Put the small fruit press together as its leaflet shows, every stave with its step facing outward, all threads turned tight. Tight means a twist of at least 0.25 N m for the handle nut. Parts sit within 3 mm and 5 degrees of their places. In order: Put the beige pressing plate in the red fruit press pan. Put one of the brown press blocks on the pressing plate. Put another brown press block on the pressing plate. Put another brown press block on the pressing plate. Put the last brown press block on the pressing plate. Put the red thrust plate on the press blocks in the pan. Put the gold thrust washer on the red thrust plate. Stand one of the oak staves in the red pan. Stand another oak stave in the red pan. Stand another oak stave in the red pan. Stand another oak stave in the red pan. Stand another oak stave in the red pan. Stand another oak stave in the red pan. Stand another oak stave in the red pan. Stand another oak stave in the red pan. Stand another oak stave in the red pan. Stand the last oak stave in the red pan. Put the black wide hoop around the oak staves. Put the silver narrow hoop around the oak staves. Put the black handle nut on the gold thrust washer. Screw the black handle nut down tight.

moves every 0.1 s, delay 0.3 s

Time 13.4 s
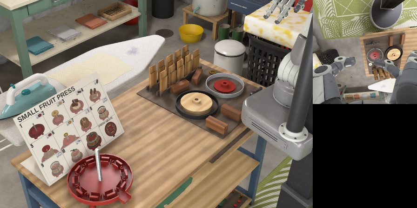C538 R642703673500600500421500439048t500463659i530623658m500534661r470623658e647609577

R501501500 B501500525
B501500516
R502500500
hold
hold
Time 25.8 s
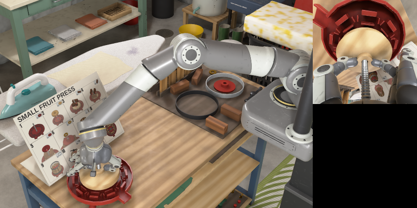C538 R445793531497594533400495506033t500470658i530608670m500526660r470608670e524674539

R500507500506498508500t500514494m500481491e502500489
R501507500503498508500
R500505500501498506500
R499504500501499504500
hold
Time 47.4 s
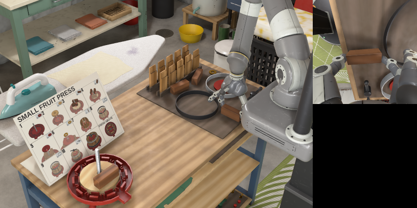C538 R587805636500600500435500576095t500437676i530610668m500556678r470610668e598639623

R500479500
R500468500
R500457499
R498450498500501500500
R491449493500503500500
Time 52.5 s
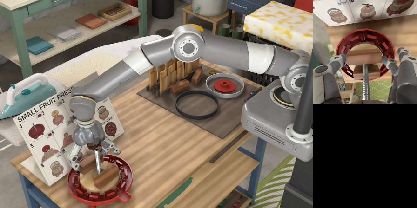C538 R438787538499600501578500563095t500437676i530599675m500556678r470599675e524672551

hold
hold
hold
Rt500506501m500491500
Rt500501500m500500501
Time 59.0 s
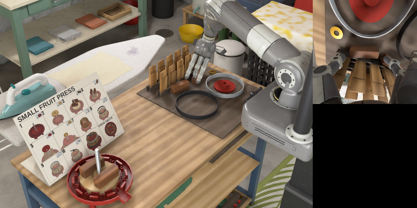C538 R555797710481598507463500407112t500431676i530624657m500567678r470622659e562673624

R500518499t500504500m500496500r500503497
R500516499t500512500m500489500
R500511500m500488500
R500507499t500509500m500490500r500503497
Rt500497500i500499501m500497500
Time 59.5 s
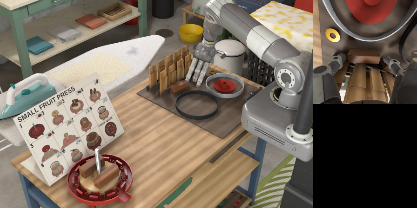C538 R555802709482598507463500407111t500432676i530625657m500566678r470622659e562676625

Rt500501500i500494505m500491500r500499500
Rt500506501i500493506m500486500r500496504
Rt500508501i500492506r500493505
Rt500513500i500492506m500484499r500494505
Ri500492506r500492506
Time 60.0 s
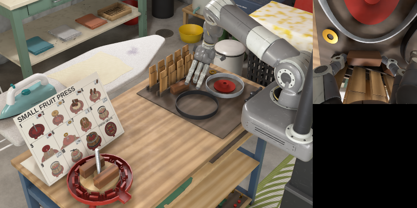C538 R555805709482598507463500407096t500437676i530621660m500557678r470619662e562678626

Ri500492505r500492505
Ri500492505r500495503
Rt500511500i500492505
R500501500i500492505m500483499r500495503
R500500500i500492505
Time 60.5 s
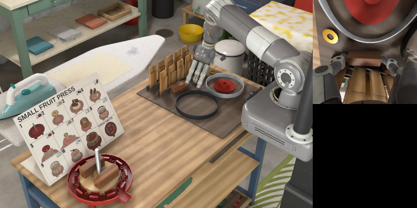C538 R555805709482598507463500407094t500439676i530609669m500556678r470607670e562678626

R500496500
R500489500
R499478499500499500500
R498469496500497500500
R493463488500491500500
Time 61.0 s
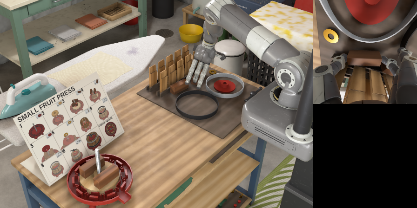C538 R555804709482598507463500407094t500438676i530599675m500556678r470603673e562677626

R487463478500484500500
R480471466500475500500
R474483456499468500500
R470491450499464499500
R469495448499462499500
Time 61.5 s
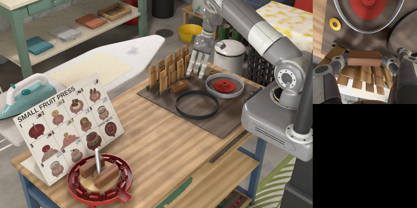C538 R551786702480598505481501402094t500439676i530598675m500556678r470602674e561663620

R468497447499461500500
R468497447499461500500
R468497447499461500500
R468497446499462500500
R468497446499462500500
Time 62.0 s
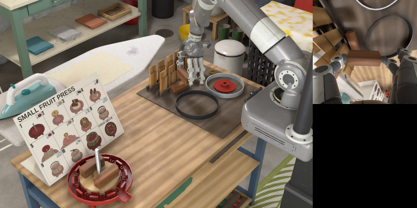C538 R534781674483598491550501413094t500438676i530598675m500556678r470602674e558649608

R468497447499462500500
R468497447500462499500e492492479
R468497447500462499500e492493478
R468496447499462500500e490496476
R468496446499462500500e488497475
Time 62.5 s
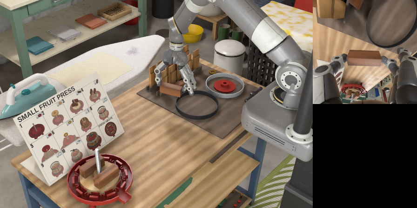C538 R516779645494598482595501470094t500438676i530598675m500556678r470602674e554643596

R469497446500462500500e488499475
R468497446500462500500
R468497446499463500500
R469497446499463500500
R469497447500463500500
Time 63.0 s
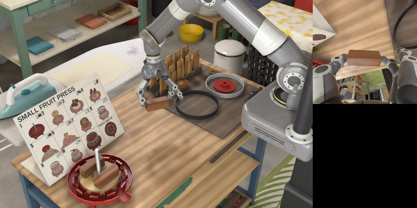C538 R498777615508598483590500543094t500438676i530598675m500556678r470602674e548640583

R469496446500462500500
R469496445500462500500
R469497446500462500500
R469497446500463500500
R469497446500463500500
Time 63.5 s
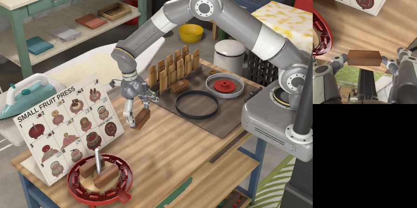C538 R482774589517598491545500589094t500438676i530598675m500556678r470602674e541643568

R470497446500462500500
R471497447500463500500
R473497451500466500500
R476499457499470500500
R482503468499477501500
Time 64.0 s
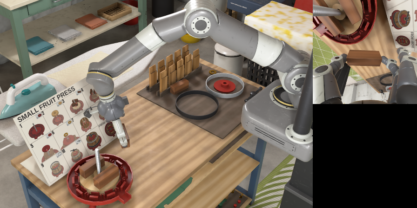C538 R463772556519598507466500594094t500438676i530598675m500556678r470602674e534650552

R488508478500484501500
R494511489500492501500
R498511496
R500507500500500500500
R500502500
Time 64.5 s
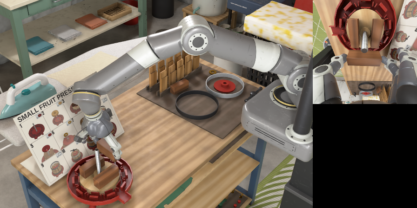C538 R452773538514598515428500569094t500438676i530598675m500556678r470602674e529659542

hold
hold
hold
R499503499500500501500
R498506498
R498509497499500501500
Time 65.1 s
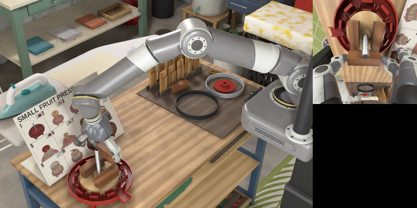C538 R452776537514598515427500568094t500438676i530598675m500556678r470602674e528661541

R497511497
R498510499500500501500
R499507500
R500504500
hold
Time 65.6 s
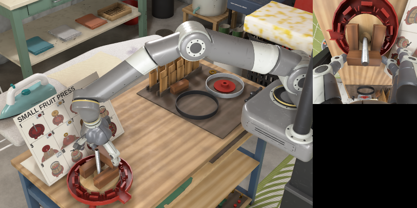C538 R451780536512598514427499568094t500438676i530598675m500556678r470602674e528664540

hold
Rt500509500m500488500r500499500
Rt500503500m500496500
Rt500499500m500501500r500501500
Rt500498500m500502500
Rt500497501m500503500
Rt500496501m500504500
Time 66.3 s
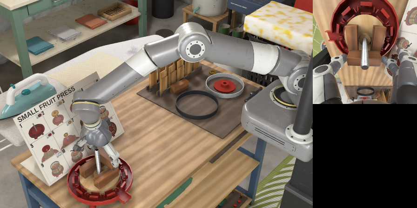C538 R450781536512598514427499568096t500438676i530598675m500557678r470601674e527665540

Rt500489501i500513492m500513500r500507495
Rt500490500i500516490r500516489
R501501500t500493499i500516490m500508500r500515489
Rt500498499i500515489
Rt500500499i500511491r500505496
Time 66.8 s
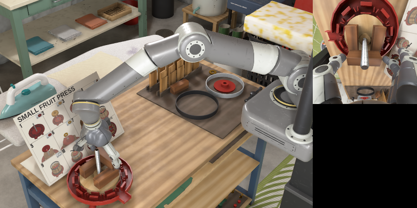C538 R450781536512598514427499568108t500432677i530600674m500563678r470604673e527665540

Ri500508493
Rr500506495
Rr500505496
Rr500505496
Rr500505496
